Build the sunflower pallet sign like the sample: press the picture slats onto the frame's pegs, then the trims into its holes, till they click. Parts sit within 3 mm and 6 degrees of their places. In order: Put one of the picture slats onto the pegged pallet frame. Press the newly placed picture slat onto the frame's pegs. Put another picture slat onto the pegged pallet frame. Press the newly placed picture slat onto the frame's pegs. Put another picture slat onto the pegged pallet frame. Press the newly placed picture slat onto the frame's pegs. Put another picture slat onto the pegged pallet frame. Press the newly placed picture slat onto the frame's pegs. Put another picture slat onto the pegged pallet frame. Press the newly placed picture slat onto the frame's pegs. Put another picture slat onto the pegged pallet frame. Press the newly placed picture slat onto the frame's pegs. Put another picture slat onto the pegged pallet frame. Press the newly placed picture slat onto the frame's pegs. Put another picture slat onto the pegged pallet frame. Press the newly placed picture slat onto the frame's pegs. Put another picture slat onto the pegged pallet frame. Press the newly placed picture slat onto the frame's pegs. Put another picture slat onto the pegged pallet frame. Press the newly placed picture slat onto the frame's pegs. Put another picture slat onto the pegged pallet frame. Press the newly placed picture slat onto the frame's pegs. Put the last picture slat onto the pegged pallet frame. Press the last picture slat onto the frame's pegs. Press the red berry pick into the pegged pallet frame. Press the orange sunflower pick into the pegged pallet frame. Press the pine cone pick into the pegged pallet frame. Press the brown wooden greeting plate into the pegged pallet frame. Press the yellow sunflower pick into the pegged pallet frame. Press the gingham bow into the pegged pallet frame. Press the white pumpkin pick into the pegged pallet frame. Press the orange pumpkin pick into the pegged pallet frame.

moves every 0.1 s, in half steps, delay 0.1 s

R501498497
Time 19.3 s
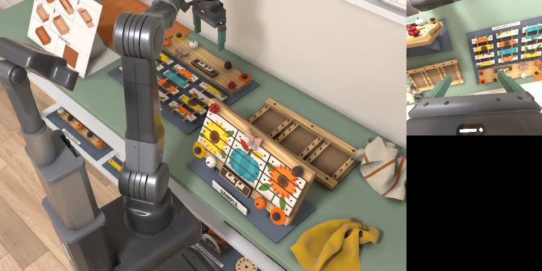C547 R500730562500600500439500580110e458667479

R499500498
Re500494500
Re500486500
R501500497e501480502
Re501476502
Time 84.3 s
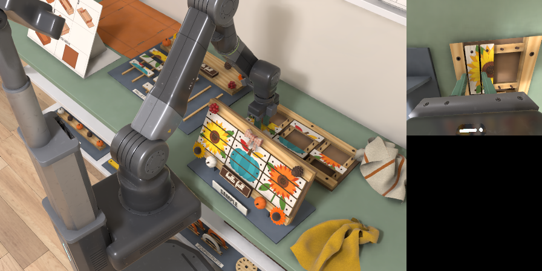C547 R544802535501600499570500572034e501664512

R500492500
R502496499500500500500
R499498498
hold
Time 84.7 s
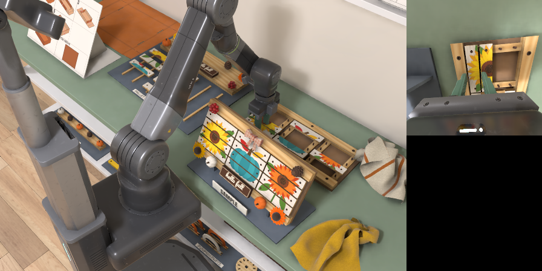C547 R544801535500600499570500571017e501664512

hold
R499504498
R499510498
R499516498
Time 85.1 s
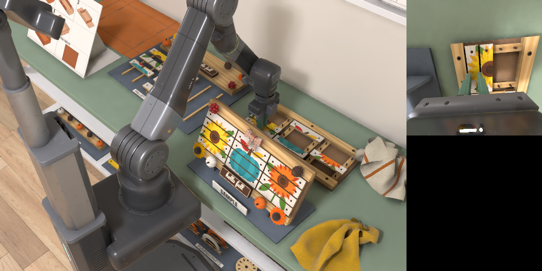C547 R544803535500600499570500571014e502664513

R499518498
R499520498
R499526498
R499528498
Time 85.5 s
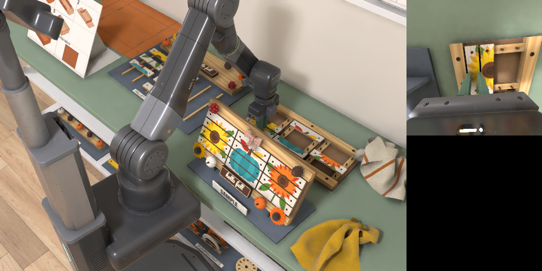C547 R544804535501600500570500571014e503665513

hold
hold
R499514498
R499496498
R497476499
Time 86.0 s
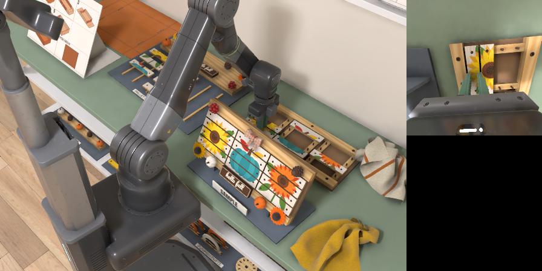C547 R544804535500600500570500571014e502665513

R494458502500500500526
R483454507
R468460514
R448468526
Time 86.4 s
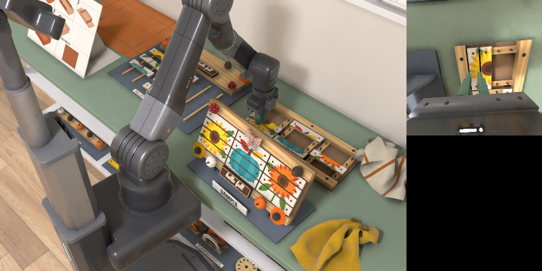C547 R540795537500600499570500571026e496659510

R431478537
R417488545500502500500
R409494547
R406498550
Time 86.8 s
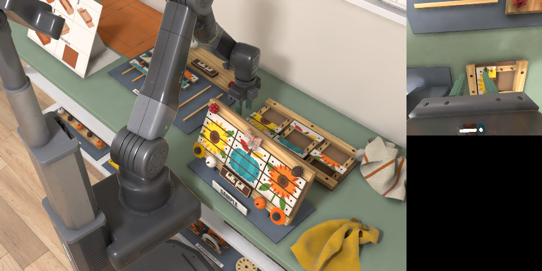C547 R523792546501600499571500571040e485656513

R406500550
R406500550
R407498548500502500500
R407498548
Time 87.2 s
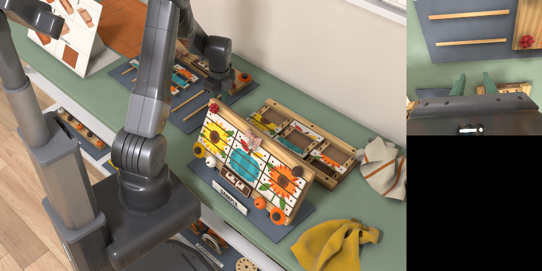C547 R503792557501600499571500570040e472655518

R406498550
R406498550
R407500548503502501500
R407500548
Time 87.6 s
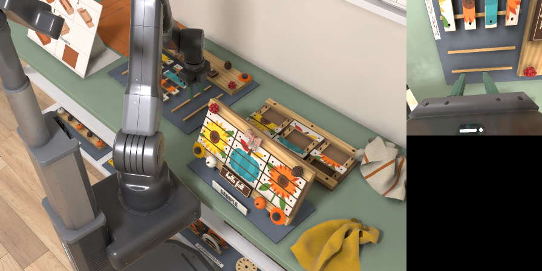C547 R482792568501600499572500570040e459656522

R407500548
R408500550
R409504547
R422508541501502502500
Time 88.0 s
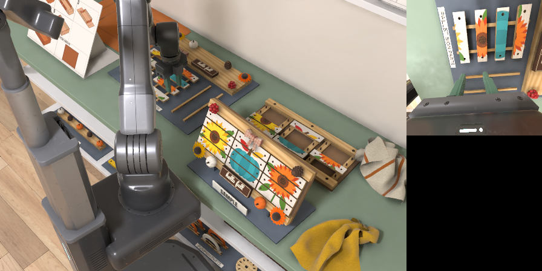C547 R462793579501600500572499569040e448659526

R436512534
R454518524
R467522515
R482518510
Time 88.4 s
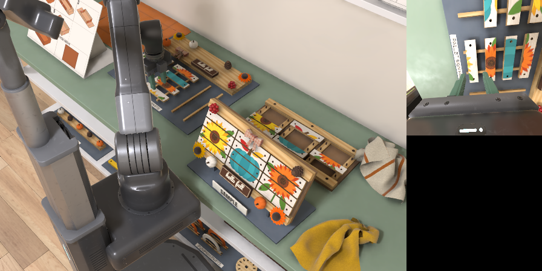C547 R451797585501600500573499569040e441664530

R492514503
R497508499
R499506498
hold
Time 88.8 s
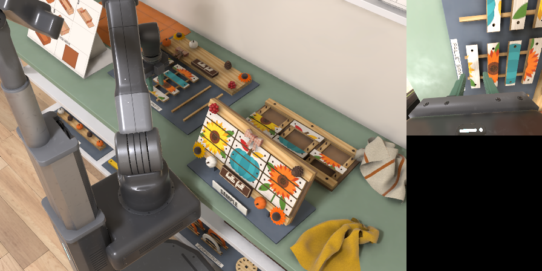C547 R450799586501600500573500569040e441665532

hold
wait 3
R503498498
hold
hold
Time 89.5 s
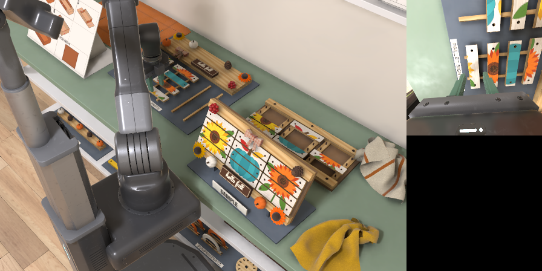C547 R450799586501600500573500569040e441665532

hold
R501520497
R501538497
R499534498
R499520498500500500500
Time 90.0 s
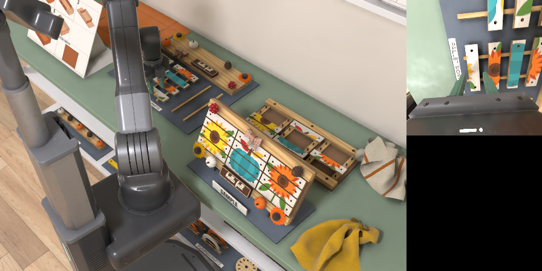C547 R450804586501600500573500569040e440669535

hold
hold
R502498499500500500460
hold
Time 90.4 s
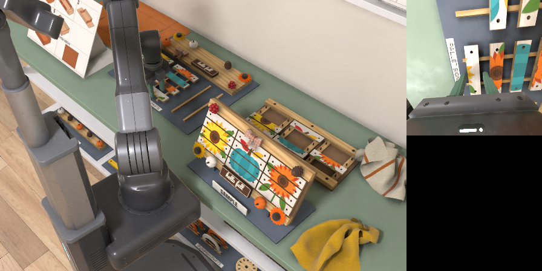C547 R450806586501600500573500569040e440670536

hold
hold
hold
hold
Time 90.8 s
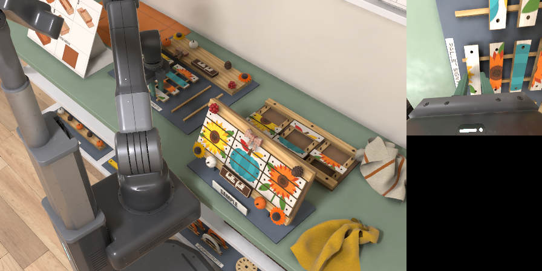C547 R450806586501600500573500569027e440670536

R501496497
R501480497
R499462498
R499458498
R501464497
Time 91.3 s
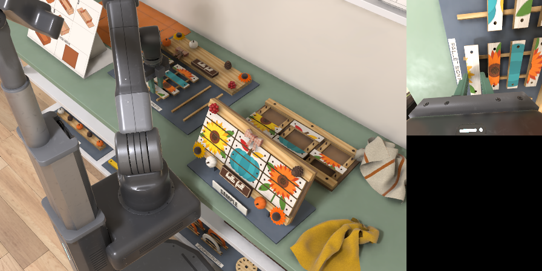C547 R450800586501600500573500569027e441666532

R501478497
hold
hold
hold
R515486494
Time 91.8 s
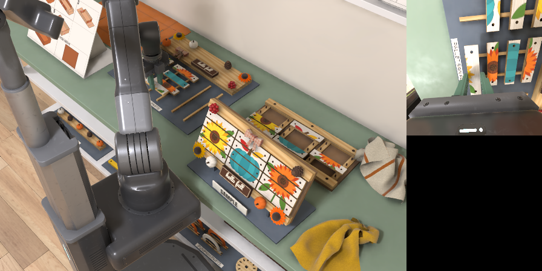C547 R450797585501600500573500569027e441664531

R535474488
R563472479
R585480472
R597488468
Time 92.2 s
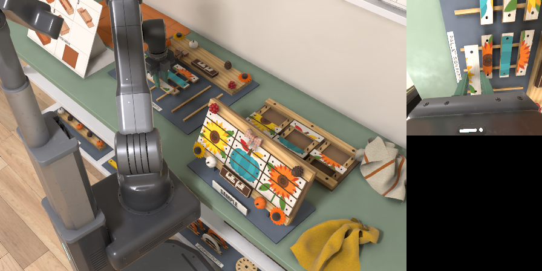C547 R460793583501600500573500569027e448660527

R600496466500498500500
R601498468
R603498466
R602498465
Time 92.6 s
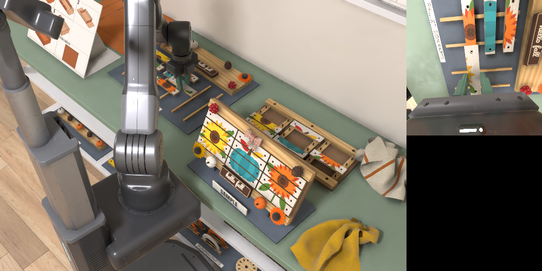C547 R482792576500600500572500569027e461659525

R602498465
R600498466499498498500
R600498466
R601498468
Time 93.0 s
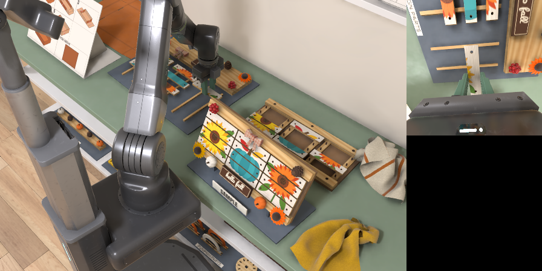C547 R504792569500600499571500570027e474660523

R603498466
R602500465
R602498465
R600498466499498498500
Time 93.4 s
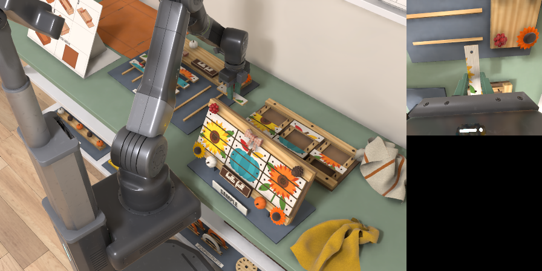C547 R526792562500600499571500570027e487662520

R600500466
R598504467
R592506469502498499500
R574512474
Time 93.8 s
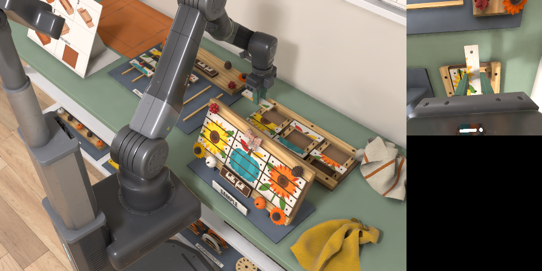C547 R548793556500600499571500571027e500667517

R553514481
R537518487
R528522491
R515522494
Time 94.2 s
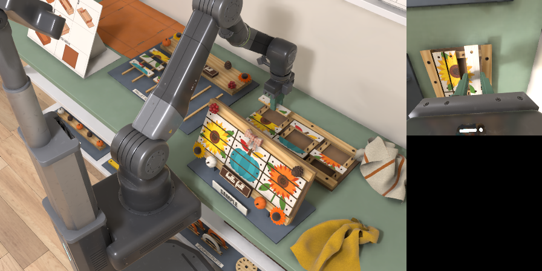C547 R560797552501600500570500571027e506672517

R505514497
R501508497
R499506498
hold
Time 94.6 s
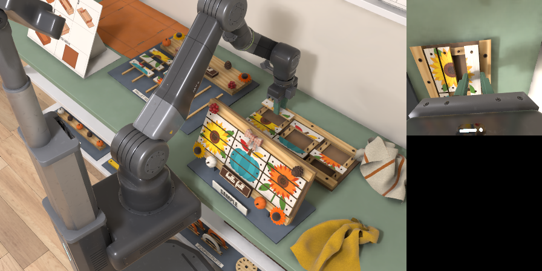C547 R561800552501600500570500571027e508673518

hold
hold
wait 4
R497506499
R497512499
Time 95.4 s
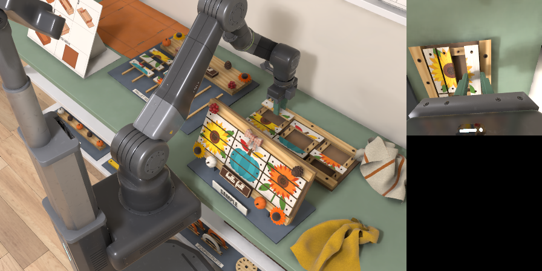C547 R561801552501600500570500571027e508674518

R499514498
R499510498
R499506498
hold
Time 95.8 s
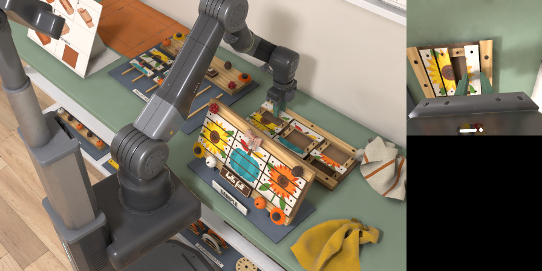C547 R561803552501600500570500571027e509675519

hold
hold
R499498498500500500510
R499498498500500500507
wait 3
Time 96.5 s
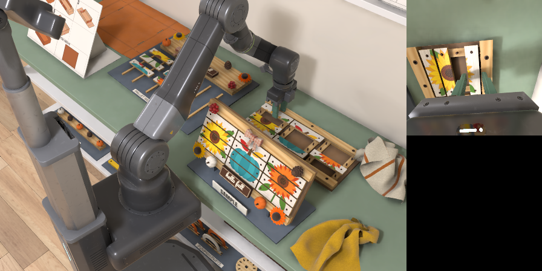C547 R561803552501600499570500571037e509675519

hold
R499494498
R497486499
R497486499500500500480
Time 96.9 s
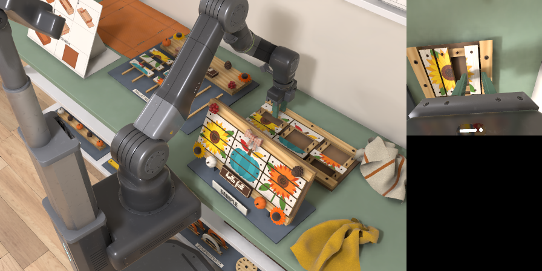C547 R561802552501600500570500571034e508674519

hold
hold
hold
R499502498
R499508498
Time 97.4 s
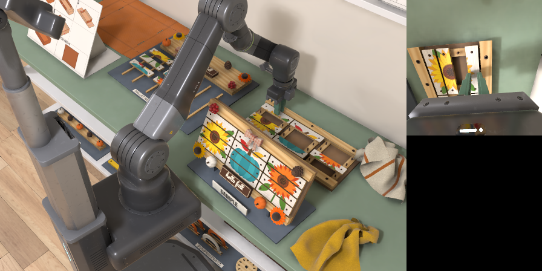C547 R561802552501600499570500571014e508674519

R499516498
R499518498
R499518498
R499526498
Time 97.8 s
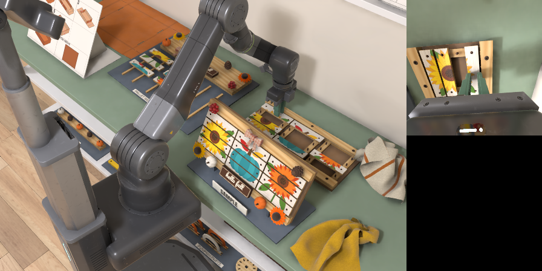C547 R561804552501600500570500571014e509675520

R499528498
R499528498
hold
hold
R499512498
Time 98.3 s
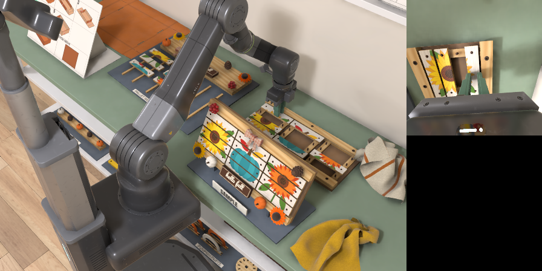C547 R561804552500600500570500571014e509676520

R499496498
R496476498
R493456500500500500526
R482450505
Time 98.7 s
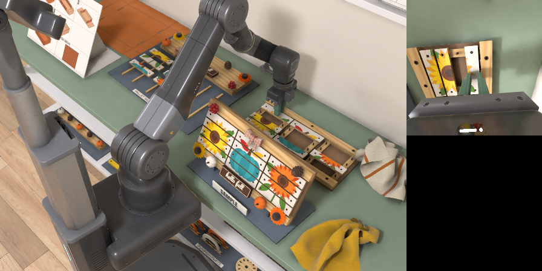C547 R561801552500600499570500571014e507673518

R466458511
R442470522
R424480530500502500500
R409488537
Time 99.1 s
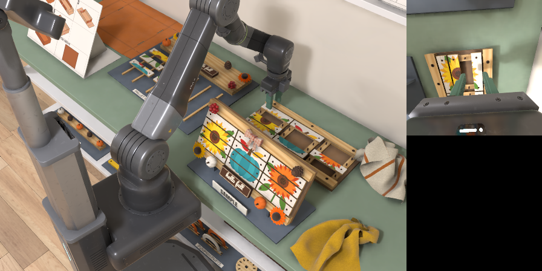C547 R551793556500600499570500571040e498666518

R402494540
R400498541
R400500541
R400498541500502500500
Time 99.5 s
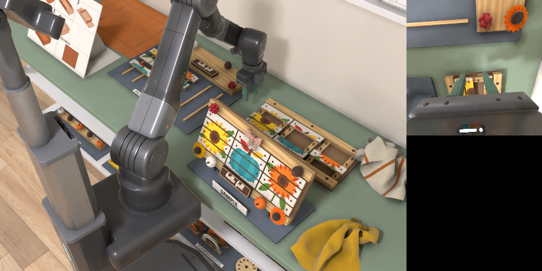C547 R530792565501600499571500571040e486663522

R400498541
R399500540
R402500540
R402498540
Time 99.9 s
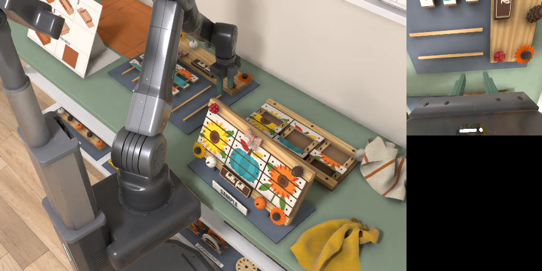C547 R508792574501600499571500570040e473662526

R402498540501502502500
R399498540
R399498540
R400500541
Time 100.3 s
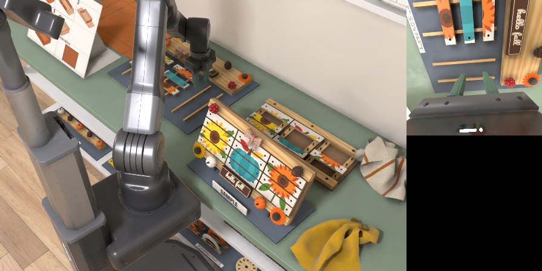C547 R486792583501600499572500569040e460663529

R403504539
R414510534500502500500
R428512529
R447518522
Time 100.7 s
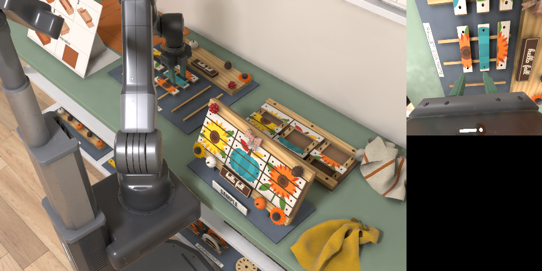C547 R466794592501600499573500569040e449666533

R463520513
R480518506
R489514502
R497510499
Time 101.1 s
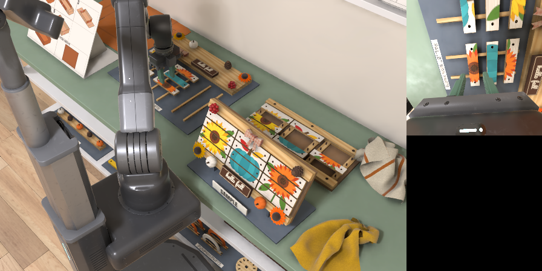C547 R459798595501600499573500569040e446669536

hold
R501502497
hold
hold
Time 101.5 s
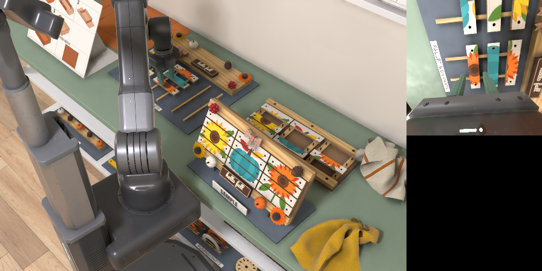C547 R459799595501600499573500569040e446670536

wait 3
R502498499
hold
R501498497
hold
hold
R501520497
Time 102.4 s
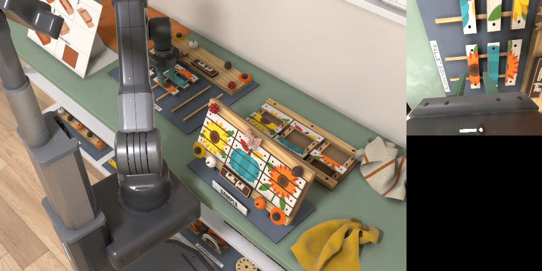C547 R459799595501600499573500569040e446670536

R498538497
R498534497
R499518498
R501508497
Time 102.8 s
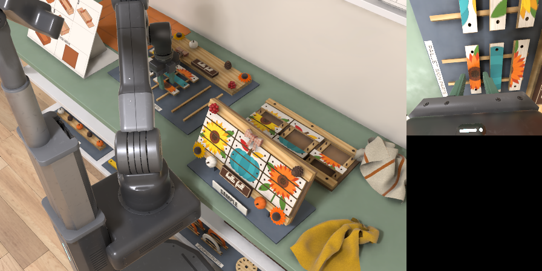C547 R459805594501600499573500569040e446673540

hold
hold
R501498497502500499460
hold
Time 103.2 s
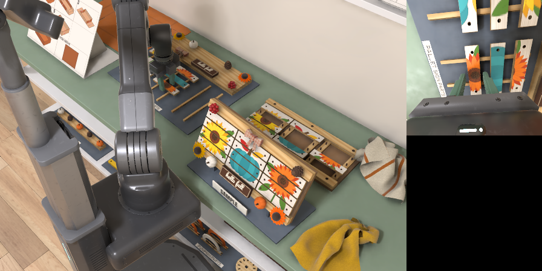C547 R459806594501600499573500569040e446674540

hold
hold
hold
hold
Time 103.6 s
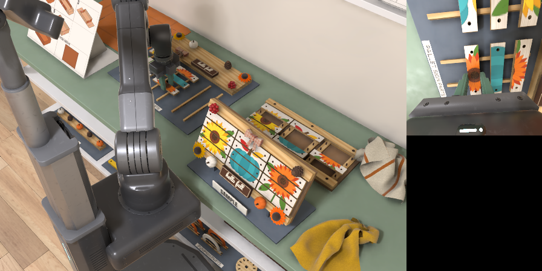C547 R459806594501600500573499569027e446674540

R500488500
R500468500
R501458497
R499460496
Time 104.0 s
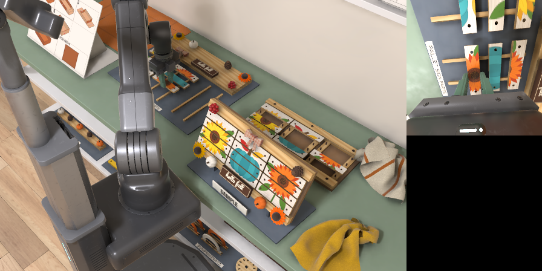C547 R459801594501600500573499569027e446670537

R501470497
hold
hold
hold
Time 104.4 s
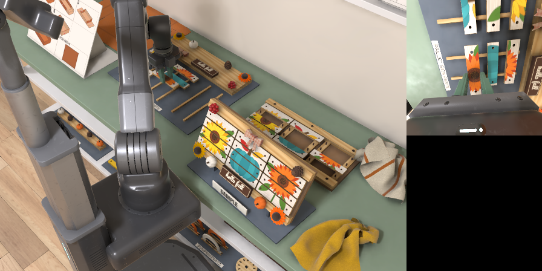C547 R459798594501600500573499569027e446668535

R514486488
R532474476
R558472458
R578480447
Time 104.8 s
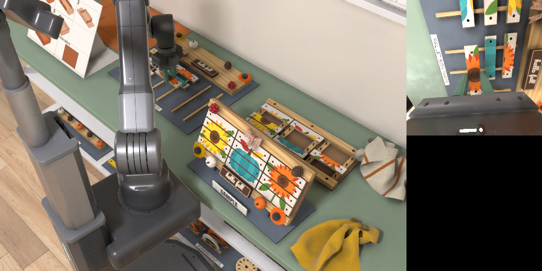C547 R466794590501600500573499569027e450664531

R589490439
R590496437
R590498437500498500500
R592498435
